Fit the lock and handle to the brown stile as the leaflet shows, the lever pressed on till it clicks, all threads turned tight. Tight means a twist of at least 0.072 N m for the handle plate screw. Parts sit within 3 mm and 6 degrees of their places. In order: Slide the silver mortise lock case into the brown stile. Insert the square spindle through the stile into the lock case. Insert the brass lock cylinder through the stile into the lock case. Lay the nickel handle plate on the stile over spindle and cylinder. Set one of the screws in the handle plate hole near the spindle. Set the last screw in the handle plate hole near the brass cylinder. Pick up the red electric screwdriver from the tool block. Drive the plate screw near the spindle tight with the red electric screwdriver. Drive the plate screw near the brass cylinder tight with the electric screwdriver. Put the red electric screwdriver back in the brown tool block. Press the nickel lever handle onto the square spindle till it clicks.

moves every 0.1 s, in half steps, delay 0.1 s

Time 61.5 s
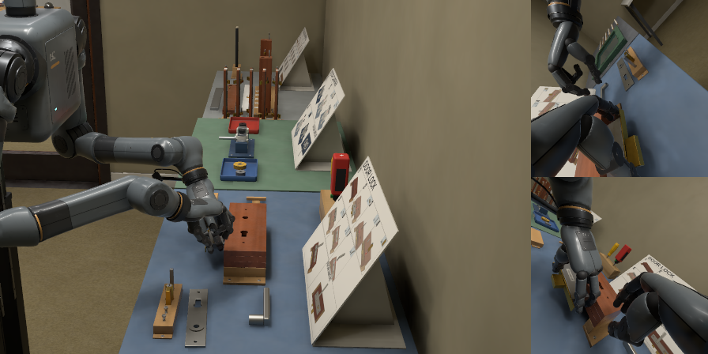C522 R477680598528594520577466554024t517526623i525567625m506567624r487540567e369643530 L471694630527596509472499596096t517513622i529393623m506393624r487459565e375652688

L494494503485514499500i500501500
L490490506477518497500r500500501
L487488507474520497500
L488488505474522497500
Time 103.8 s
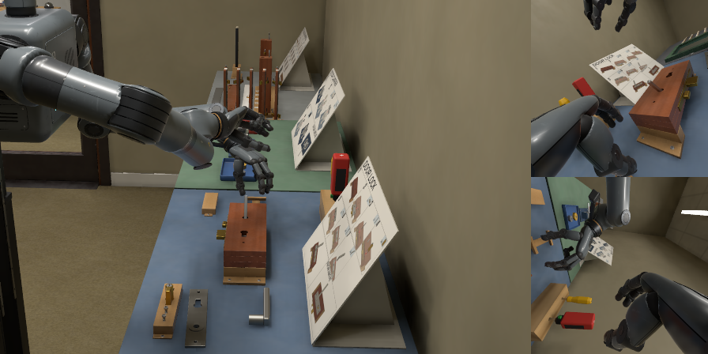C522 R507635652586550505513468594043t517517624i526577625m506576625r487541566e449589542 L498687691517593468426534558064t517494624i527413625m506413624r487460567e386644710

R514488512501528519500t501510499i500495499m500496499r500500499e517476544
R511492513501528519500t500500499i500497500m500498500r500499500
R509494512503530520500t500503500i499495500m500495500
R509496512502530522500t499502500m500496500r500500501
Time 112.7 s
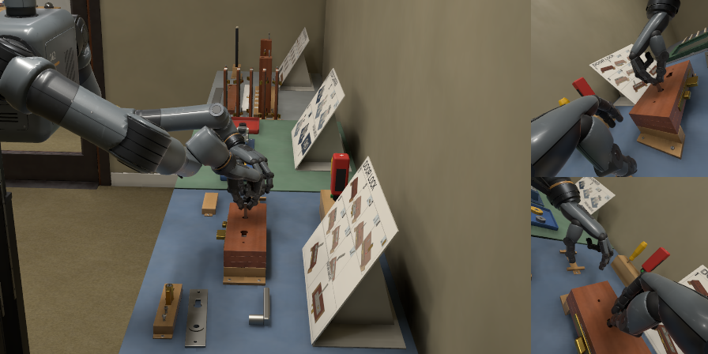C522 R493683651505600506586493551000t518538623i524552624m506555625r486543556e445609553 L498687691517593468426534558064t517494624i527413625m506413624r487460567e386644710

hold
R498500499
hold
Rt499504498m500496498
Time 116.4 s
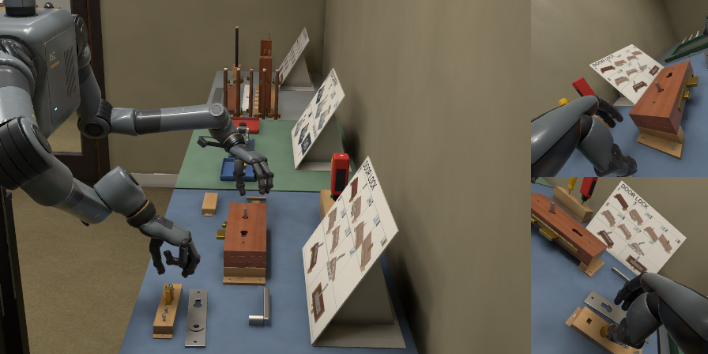C522 R455687571501600500600499499036t516521624i526573625m506573625r487540566e404593498 L498687691517593468426534558064t517494624i527413625m506413624r487460567e386644710

hold
hold
hold
hold
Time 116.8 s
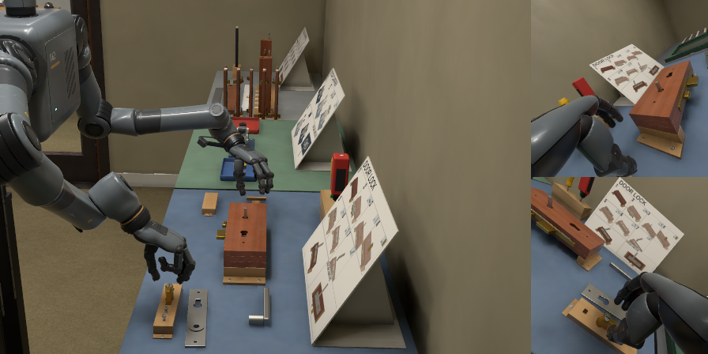C522 R454688570500600500600500499036t516521624i526573625m506573625r487540566e403593498 L498687691517593468426534558064t517494624i527413625m506413624r487460567e386644710

R499514497
R500530496
R500534496
R500530500
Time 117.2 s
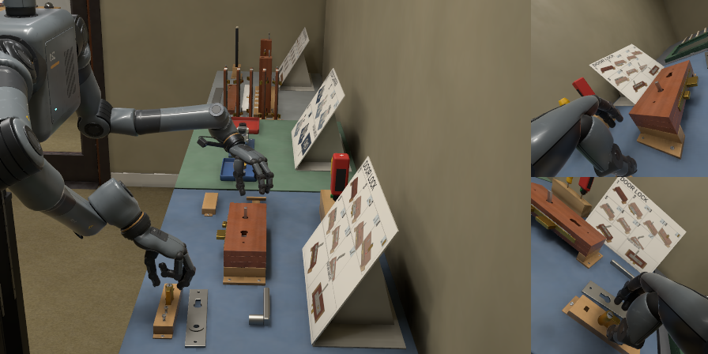C522 R454693569500600500600500499036t516521624i526573625m506573625r487540566e403596498 L498687691517593468426534558064t517494624i527413625m506413624r487460567e386644710

R500518500
hold
hold
Rt500504500i500497500m500497500
Rt500506500i500495500m500495500
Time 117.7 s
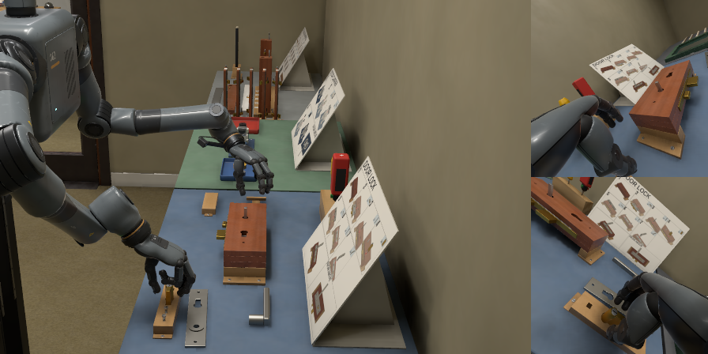C522 R454695569500600500600500499036t516521624i526573625m506573625r487540566e403597499 L498687691517593468426534558064t517494624i527413625m506413624r487460567e386644710

Rm500495500
Rt500505500i500495500m500495500
Rt500504500i500495500m500495500
Rt500504500i500495500m500495500
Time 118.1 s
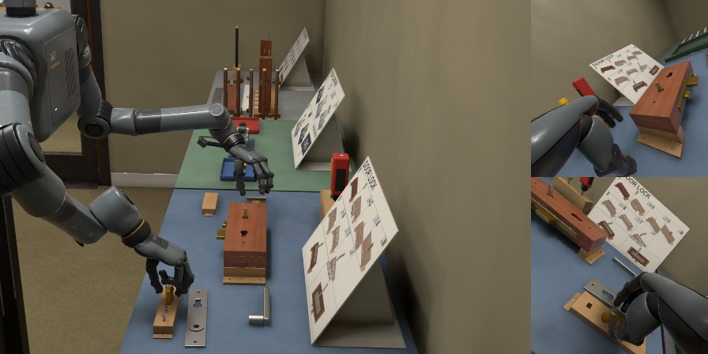C522 R454695569500600500600500499022t517528624i525566625m506566625r487540566e403597499 L498687691517593468426534558064t517494624i527413625m506413624r487460567e386644710

Rt500504500i500495500m500495500
Rt500504500i500495500m500495500
Rt500505500i500495500m500495500
Rt500505500i500495500m500495500
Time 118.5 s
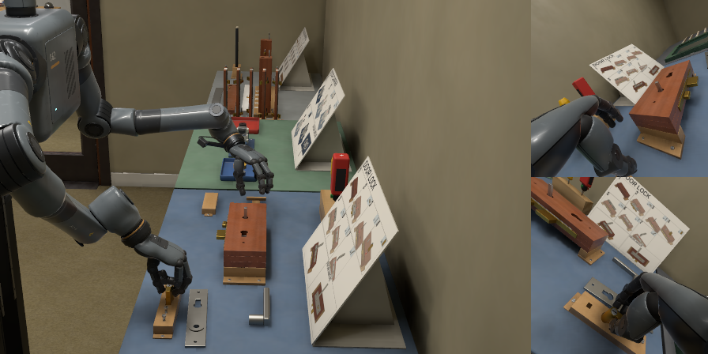C522 R454695569500600500600500499013t517532624i525561625m506561625r487540566e403597499 L498687691517593468426534558064t517494624i527413625m506413624r487460567e386644710

Rt500503500i500499500m500495500
Rt500499500m500495500
Rt501504499i500496499m500499499
Rt501510497i499494498m500498498r500500499
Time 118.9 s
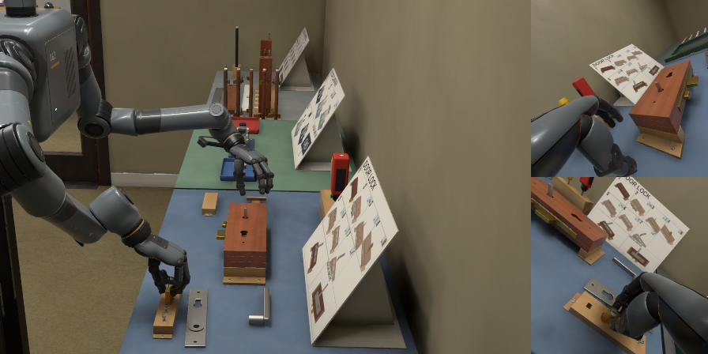C522 R454695569500600500600500499010t516532624i525560625m506556625r487540566e403597499 L498687691517593468426534558064t517494624i527413625m506413624r487460567e386644710

Rt502516495i499492497m500497497r500500497
Rt502516495m500495497
Rt502514496i499492498r500500497
Rm500494498r500500497
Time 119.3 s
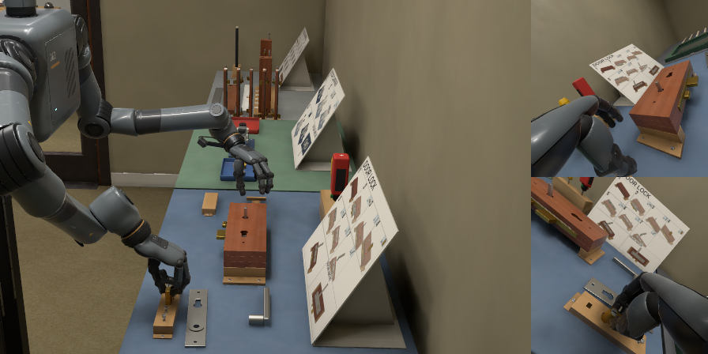C522 R454695569500600500600500499007t516535623i525560625m506557624r487540563e403597499 L498687691517593468426534558064t517494624i527413625m506413624r487460567e386644710

Rr500500497
Rr500500497
hold
R500496500i499492497r500501497
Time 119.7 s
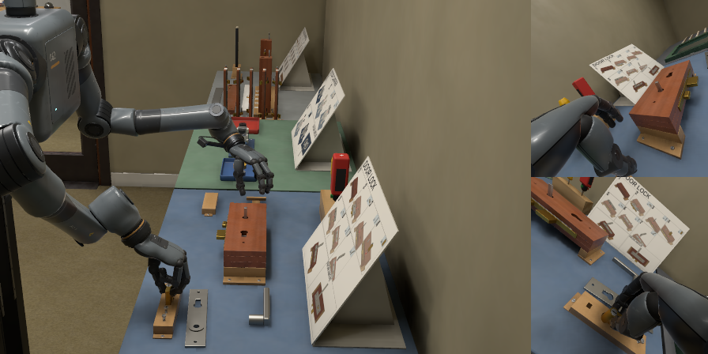C522 R454695569500600500600500499007t516534624i525559625m506557625r487540560e403597499 L498687691517593468426534558064t517494624i527413625m506413624r487460567e386644710

R502476501
R509454505
R535448519r500501499e523476503
R563452534e546488516
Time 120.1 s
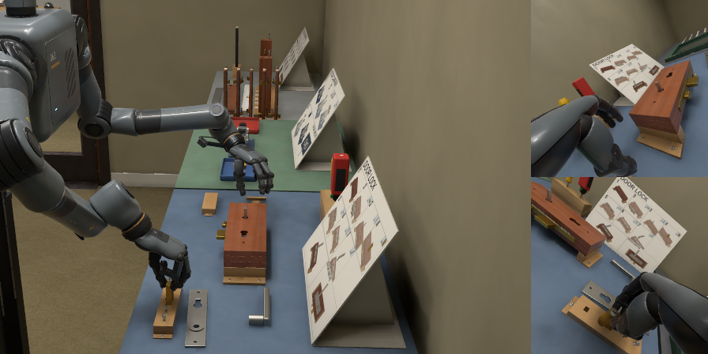C522 R456689570500600500600500499007t516534624i525559625m506556625r487541558e405593498 L498687691517593468426534558064t517494624i527413625m506413624r487460567e386644710

R577458542500498500500e553498524
R581460544r500501499e554500527
R581458544498496499500e556498531
R577460546e557496533
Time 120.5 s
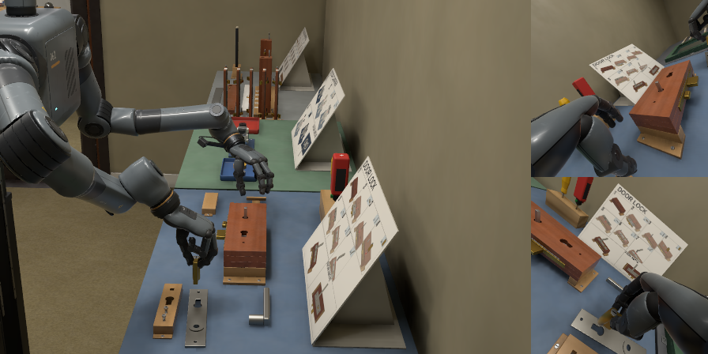C522 R475679580500600500600500501007t516534624i525559625m506556625r486542557e417593504 L498687691517593468426534558064t517494624i527413625m506413624r487460567e386644710

R573468554500498500500
R571476561500496500500
R567484570
R562490579499496497500
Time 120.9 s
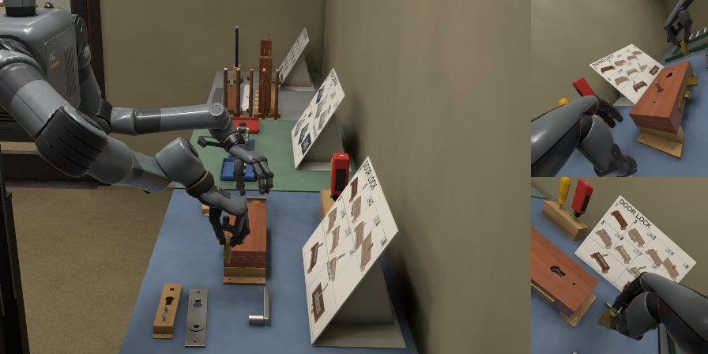C522 R491673594500600500600500503007t516534624i525559625m506556625r486543557e430595515 L498687691517593468426534558064t517494624i527413625m506413624r487460567e386644710

R547496585501496498500e554514568
R534498589501496498500e549514572
R508504591500494500500e538520568
R484508589500494500500e527524563
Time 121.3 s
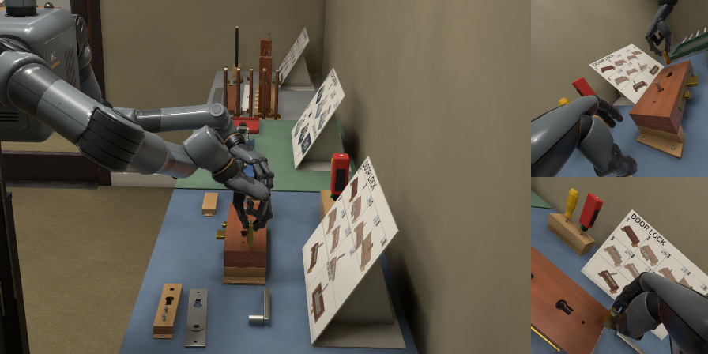C522 R499673611500600500600500506007t516534624i525559625m506556625r486543557e441599531 L498687691517593468426534558064t517494624i527413625m506413624r487460567e386644710

R472508576501496498500e519522553
R473506558
R486504531501498498500
R495500509
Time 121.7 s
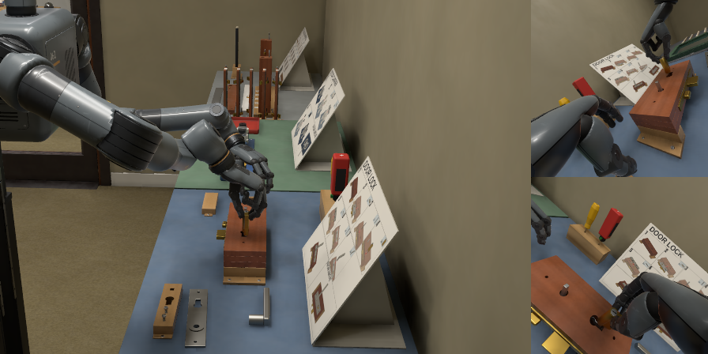C522 R494675626500600500600500509007t516534624i525559625m506556625r486543557e444603540 L498687691517593468426534558064t517494624i527413625m506413624r487460567e386644710

hold
hold
R498500499
hold
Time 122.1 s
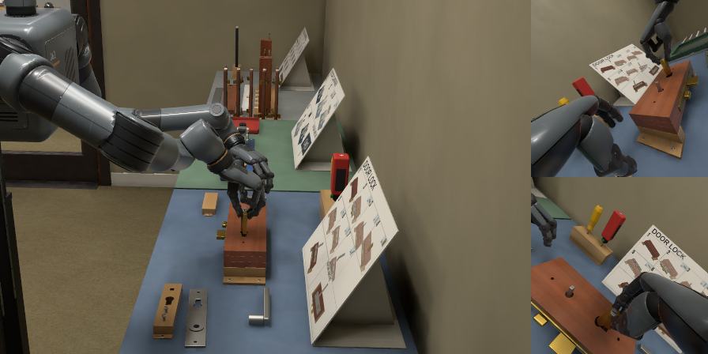C522 R494675626500600500600500509007t516534624i525559625m506556625r486543557e443603539 L498687691517593468426534558064t517494624i527413625m506413624r487460567e386644710

hold
R498500499
hold
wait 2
R499500502500512500500
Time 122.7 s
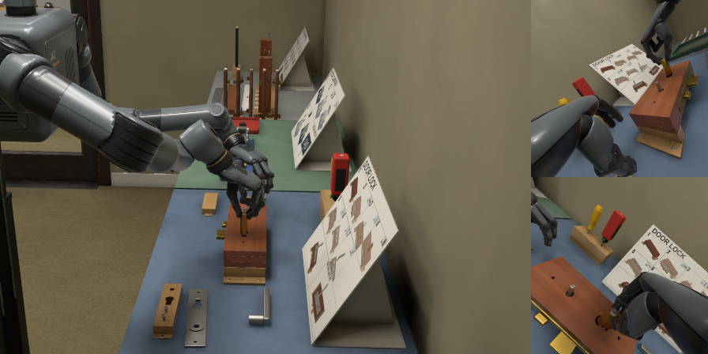C522 R494676626500600500600500508007t516534624i525559625m506556625r486543557e443603539 L498687691517593468426534558064t517494624i527413625m506413624r487460567e386644710

R501502503500524500500
R501506503502518501500
R500508500
R500508500
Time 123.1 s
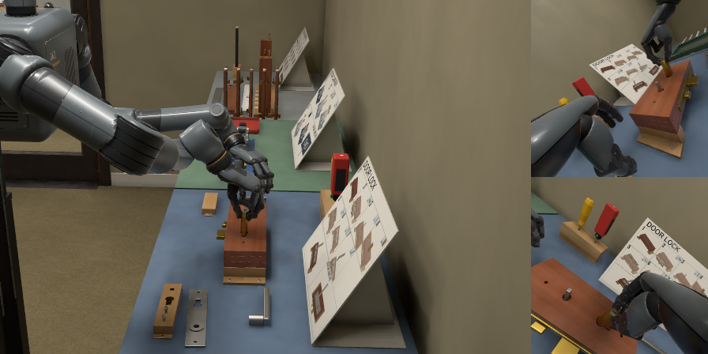C522 R494677627500600501600500497007t516534624i525559625m506556625r486543557e443606542 L498687691517593468426534558064t517494624i527413625m506413624r487460567e386644710

R500508500
hold
hold
R500500500
hold
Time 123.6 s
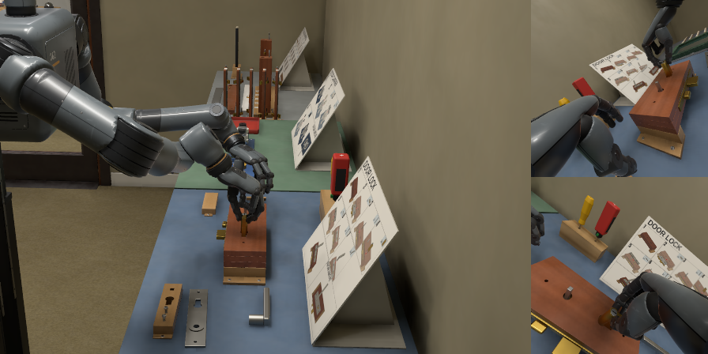C522 R494678627500600501600500498007t516534624i525559625m506556625r486543557e443606542 L498687691517593468426534558064t517494624i527413625m506413624r487460567e386644710

hold
hold
hold
R500496500
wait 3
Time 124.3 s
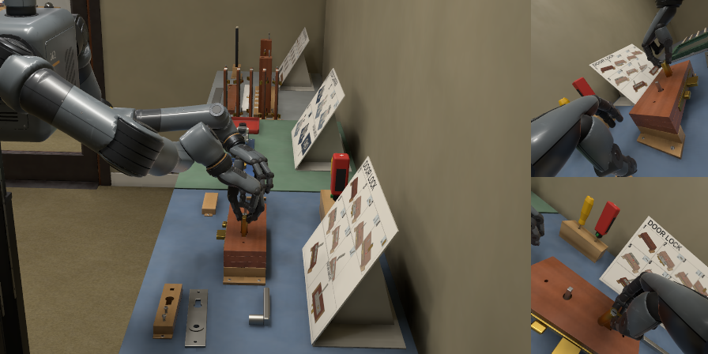C522 R494678627500600501600500498007t516534624i525559625m506556625r486543557e443606542 L498687691517593468426534558064t517494624i527413625m506413624r487460567e386644710

R500510500
R500522500e501506507
R498528499e501506507
R500526500
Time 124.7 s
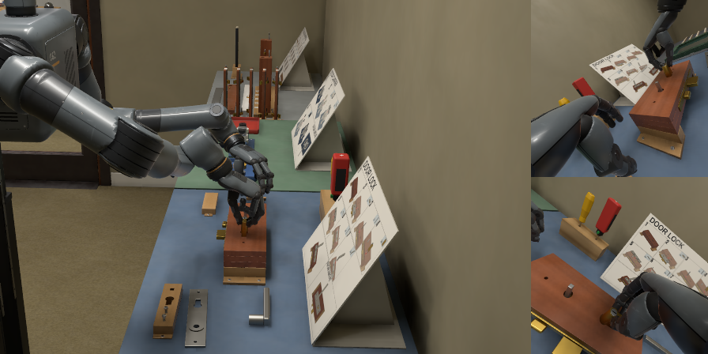C522 R494683627500600501600500498007t516534624i525559625m506556625r486543557e443607543 L498687691517593468426534558064t517494624i527413625m506413624r487460567e386644710

R500526500
R498522499
R500514500
hold
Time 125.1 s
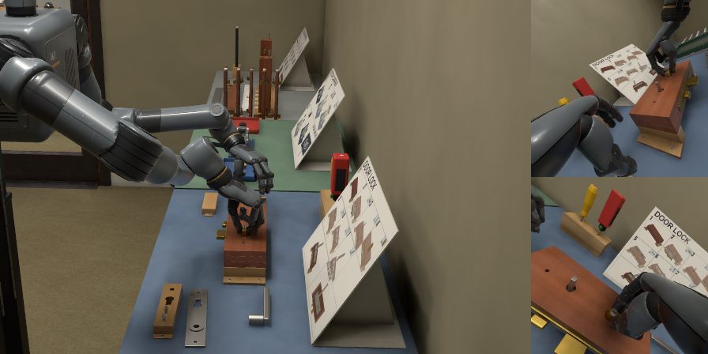C522 R494687627500600501600500498007t516534624i525559625m506556625r486543557e442610544 L498687691517593468426534558064t517494624i527413625m506413624r487460567e386644710

hold
hold
Rt501507498i500496499m500497499
Rt501500500i500500501m500499500
Rt500499500i500501500m500501500
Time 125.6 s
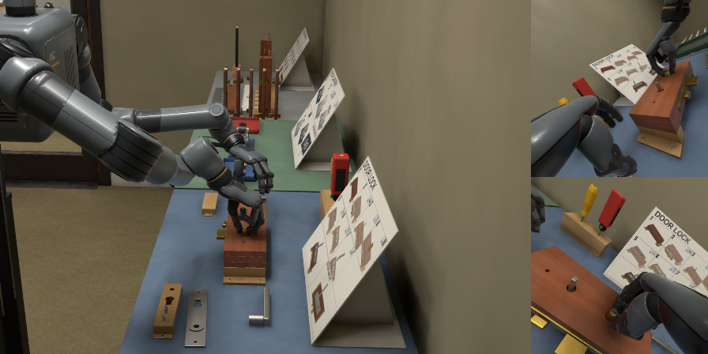C522 R494687627500600501600500498007t516534624i525559625m506557625r486543557e442610544 L498687691517593468426534558064t517494624i527413625m506413624r487460567e386644710

Rt500498500i500502500m500502500
R498504499t500498500i500503500m500503500
Rt500497500i500503500m500503500
Rt500491500i501509500m500509500r500499504
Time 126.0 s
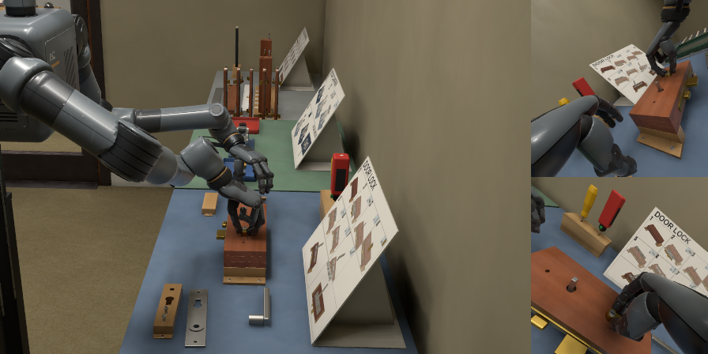C522 R494687627500600501600500498011t516532624i525561625m506559625r486543557e442610544 L498687691517593468426534558064t517494624i527413625m506413624r487460567e386644710

Rt501484500i501515499m500513500r500498506
Rt501483499i502516498r500497507
Rt501486499m500507500r500499505
Rt501491499i500501500m500504500r500500504
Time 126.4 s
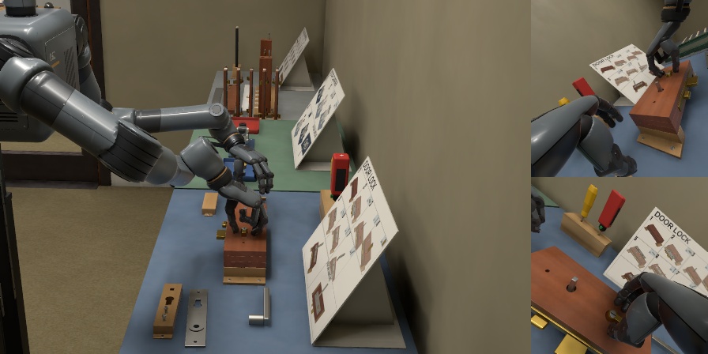C522 R494687627500600501600500498038t517518623i526576624m506570625r487540563e442610544 L498687691517593468426534558064t517494624i527413625m506413624r487460567e386644710

Rt500501500i500496501m500504500
Rt500505501m500504500r500500502
Rt499507501
Rt500504500i500499500m500501500
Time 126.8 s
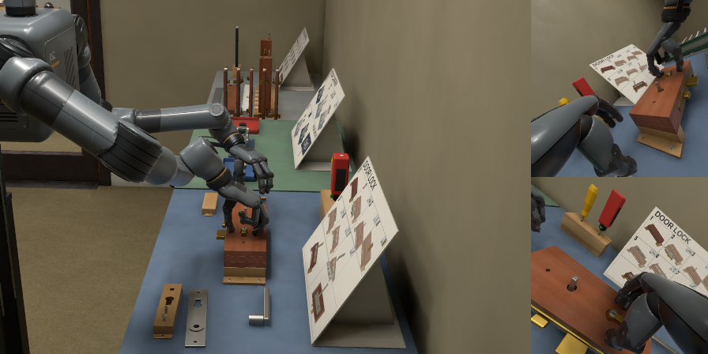C522 R494687627500600501600500498042t517516623i526574624m506574624r487540566e442610544 L498687691517593468426534558064t517494624i527413625m506413624r487460567e386644710

Rt501511499i500497500m500494499r500500499
Rt501518497i499493499m500490498r500500497
R503492499t501519497i499492499m500490498
R501472498t501511498m500496499r500500497
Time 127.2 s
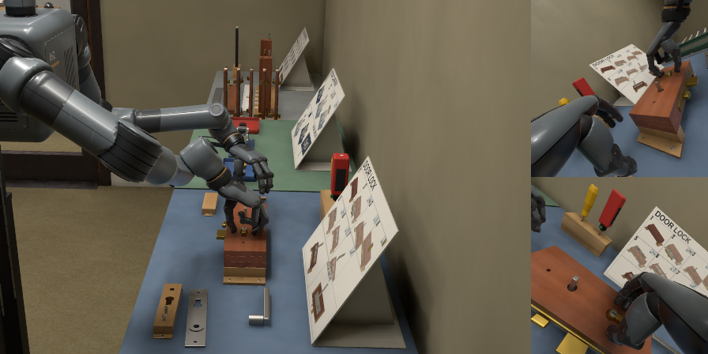C522 R494687627499600501600501498024t517528622i526569624m506568623r487540565e442610544 L498687691517593468426534558064t517494624i527413625m506413624r487460567e386644710

R500456500t499489502i500505501m500507502r500500503
R500454500
R499464502
R500484500e504490500
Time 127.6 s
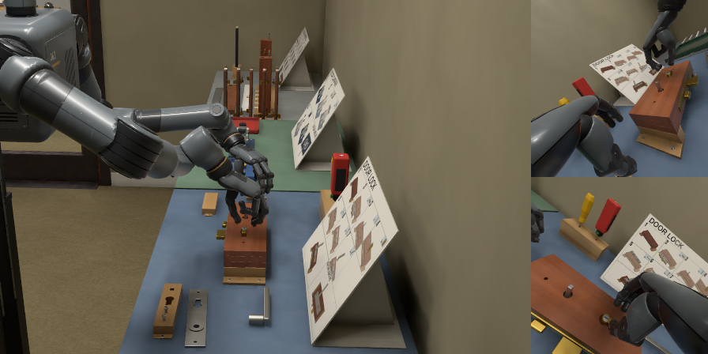C522 R494677627500600501600500498034t517522623i526572625m506573625r487540567e443606542 L498687691517593468426534558064t517494624i527413625m506413624r487460567e386644710

Ri500501500e504492502
hold
hold
Rt500499500i500502500m500499500
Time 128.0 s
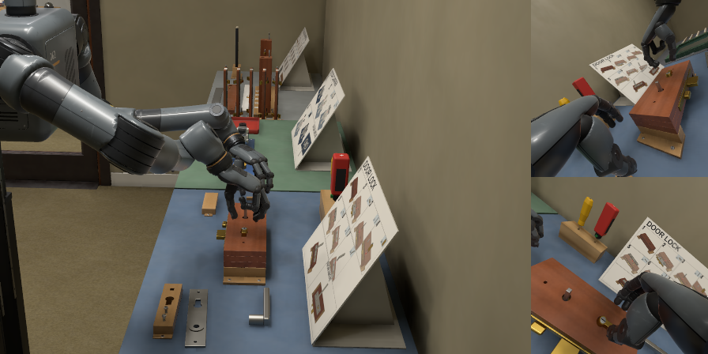C522 R494677627500600501600500498036t516520623i526573625m506573625r487540567e443605542 L498687691517593468426534558064t517494624i527413625m506413624r487460567e386644710

Rt500492502i501510502m500492497
Rt500480502i502521502m500475478
Rt500472499i502524500m500474462
Rt501475497i502522497m500481458
Rm500493474
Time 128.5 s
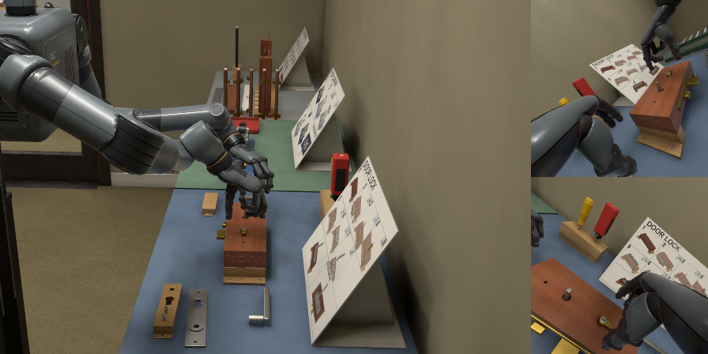C522 R494677627500600501600500498056t516498625i528595626m506547596r487540567e444605542 L498687691517593468426534558064t517494624i527413625m506413624r487460567e386644710

Rm500499488
Rt500497499m500500495
hold
hold
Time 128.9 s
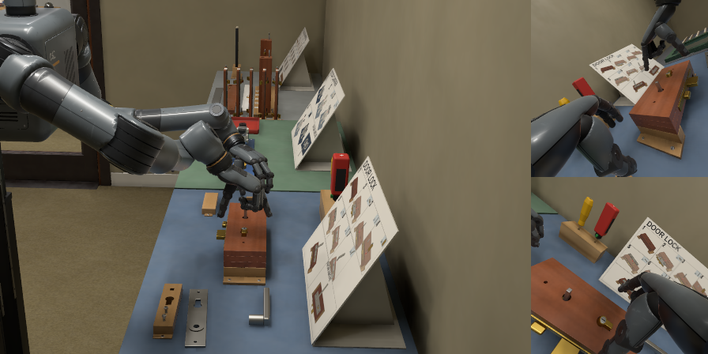C522 R494677627500600501600500498070t517488622i529605624m506544576r487540567e444605542 L498687691517593468426534558064t517494624i527413625m506413624r487460567e386644710

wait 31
R501498498500498500500t500503501i500497501
R506488489498486499500
R513478480498474499500t500507502i500498501
R516474475500466500500i500495500
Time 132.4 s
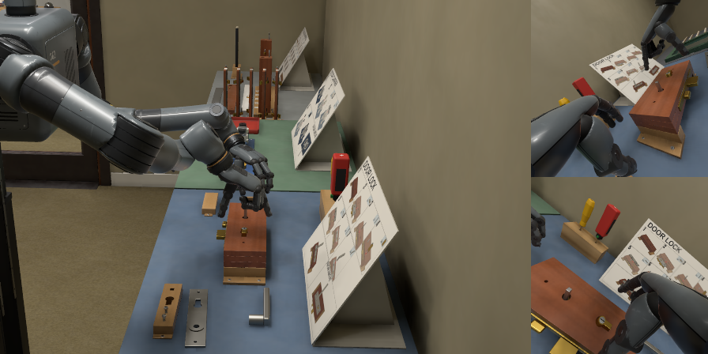C522 R495675624500600500600500508067t517490623i529602625m506544576r487540567e443602538 L498687691517593468426534558064t517494624i527413625m506413624r487460567e386644710

R516474470502464501500t500509502i500494502m500500499r500500499
R518474471502464501500t500503500i500499500r500500499
R517474473500464500500t500504500i500498499r500500499e496454466
R517472473500464500500t500502499i500495498r500500501
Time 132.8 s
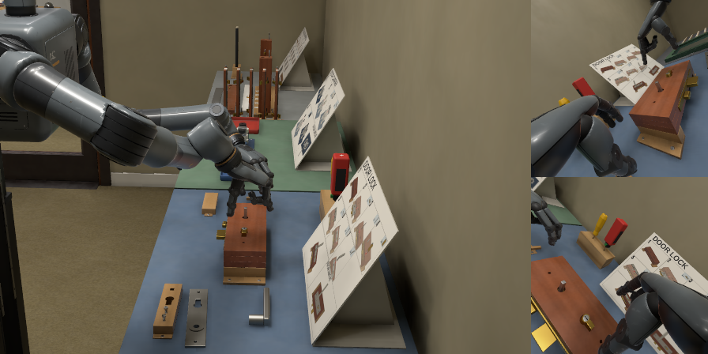C522 R499670619500600501595500532057t517497624i528597626m506544575r487540566e442593529 L498687691517593468426534558064t517494624i527413625m506413624r487460567e386644710

R516472475499466502500t499503500i499492498r500500501
R514474474499466502500t500504500i500497500
R513478473500464500500t500505498i500496496
R511480472502464501500t500504498
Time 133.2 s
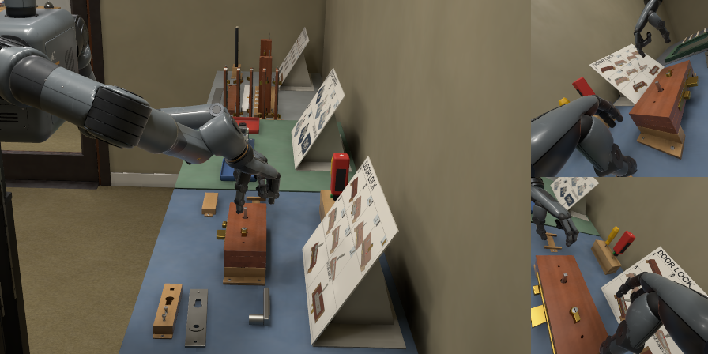C522 R502663613500600500580500560049t517502624i528590625m506544575r487540567e440584524 L498687691517593468426534558064t517494624i527413625m506413624r487460567e386644710

R511482472502464501500t500504495i500495494
R508484473500464500500t500507498i500496500r500500499
R506484472497464501500t500512499i499490500m500500497r500500497
R505486471497466501500t500502496i500498496m500499500r500500499
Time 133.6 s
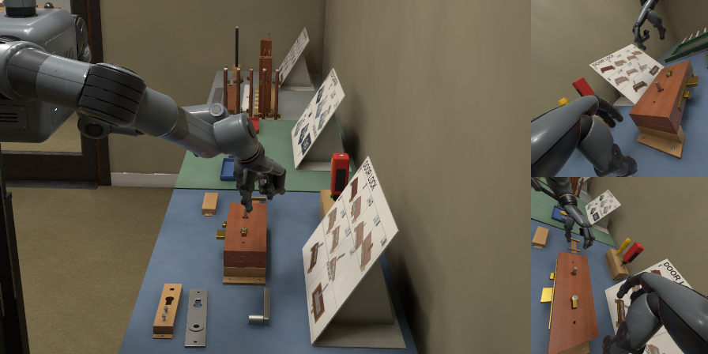C522 R504659606500600500561500580038t517510620i527583621m506544574r487540566e440572523 L498687691517593468426534558064t517494624i527413625m506413624r487460567e386644710

R502490471500466500500t500502498i500498499
R496492473500464500500t500508499i499492499m500500499r500500499
R495494475499464502500t500499496i500500495m500500501r500500501e494512490
R492496473499464502500t500499494e496518491
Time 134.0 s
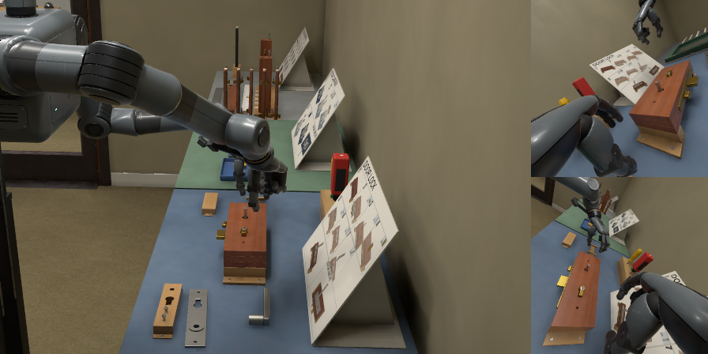C522 R504657601500600501537499593027t517516618i526576618m506544573r487540565e439569522 L498687691517593468426534558064t517494624i527413625m506413624r487460567e386644710

R491498475499464502500t500495494i501504493m500500502r500500502e494524490
R491500475499464502500t500500494i500501496
R491500475499464502500t500503500i500496499m500500499r500500499
R489502474500462500500t500501498i500500499m500501500r500500501
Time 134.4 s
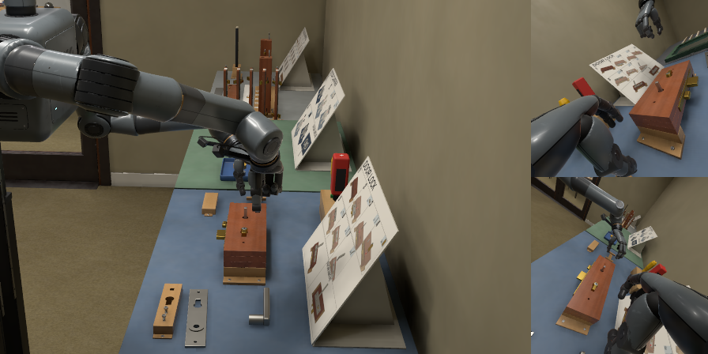C522 R502657595500600501514499599033t517512611i527579611m506544575r487540567e438575520 L498687691517593468426534558064t517494624i527413625m506413624r487460567e386644710

R489502474500462500500t500500498m500501500r500500501
R488504473499464502500m500500501r500500501
R487508474499464502500t500500499
R487510474500464500500e505508507
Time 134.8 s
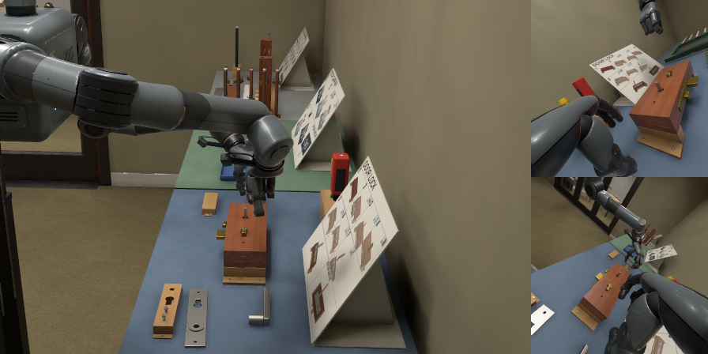C522 R500658590500600501486499599032t517513609i527579611m506544575r487540567e438579521 L498687691517593468426534558064t517494624i527413625m506413624r487460567e386644710

R485512474498464499500
R483516473497464501500
R480520473499466502500
R480522473500466500500
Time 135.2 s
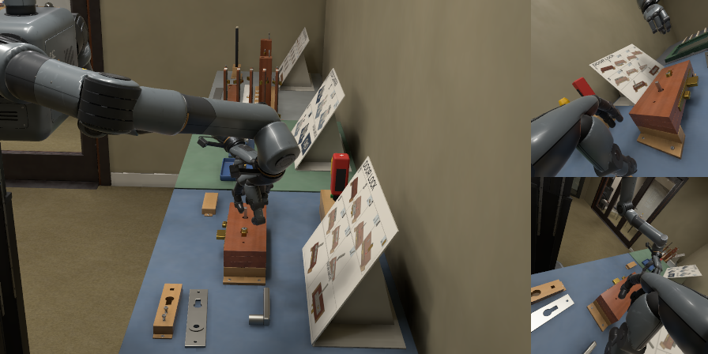C522 R495662583500600501456499590032t517514609i527579611m506544575r487540567e439582522 L498687691517593468426534558064t517494624i527413625m506413624r487460567e386643710

R478528474500464500500
R475532475499464502500
R473538474497464501500
R470544475498464499500e503512506
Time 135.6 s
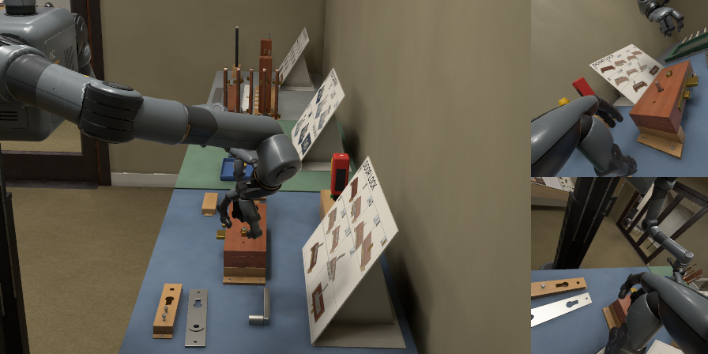C522 R491668578500600501436499577032t517514609i527579611m506544575r487540567e439586523 L498687691517593468426534558064t517494624i527413625m506413624r487460567e386643710

R469548474500466500500
R465552472499464502500
R462558473497464501500
R463560475498464499500
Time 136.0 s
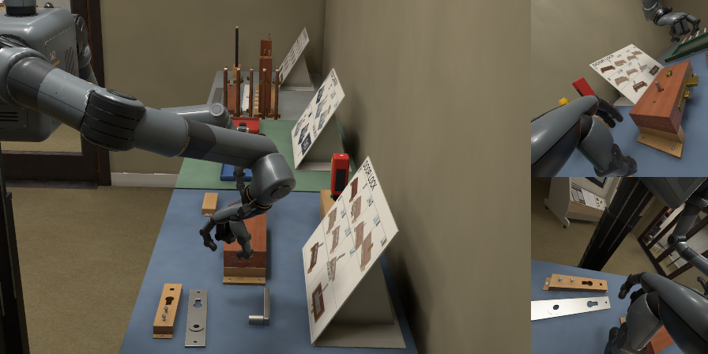C522 R482681571500600500415500553032t517514609i527579611m506544575r487540567e439590524 L498687691517593468426534558064t517494624i527413625m506413624r487460567e386644710

R463558475500464500500
R462558473500464500500e498520504
R463558475500466500500e499518506
R467554477500468500500
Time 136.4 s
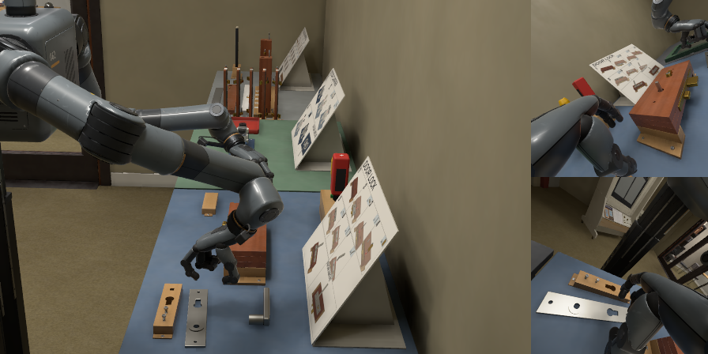C522 R474694566500600500404500528032t517514609i527579611m506544575r487540567e438595525 L498687691517593468426534558064t517494624i527413625m506413624r487460567e386644710

R469548478498470499500
R482528488498482499500
hold
R500500500
